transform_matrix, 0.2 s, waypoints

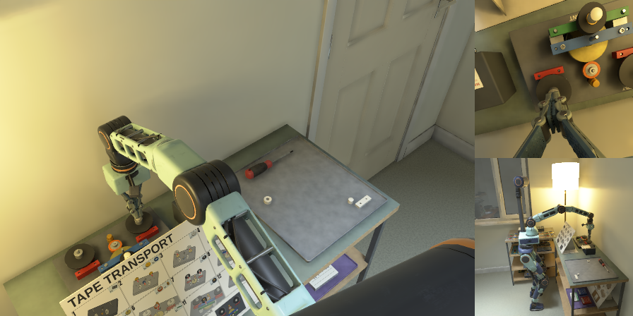R 704 -32 110, 2 -1 -100, 2 100 0, 0. Base. Camera -60 260 1056, 55 -47 -70, -65 -76 0
matrix: -0.999 0.025 0.021 0.704 0.025 1.000 -0.005 -0.032 -0.021 -0.005 -1.000 0.110; gripper: 0.000
base: 0.000 0.000 0.000

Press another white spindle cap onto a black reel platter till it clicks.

matrix: -1.000 0.024 0.007 0.704 0.024 1.000 -0.002 -0.031 -0.007 -0.002 -1.000 0.088
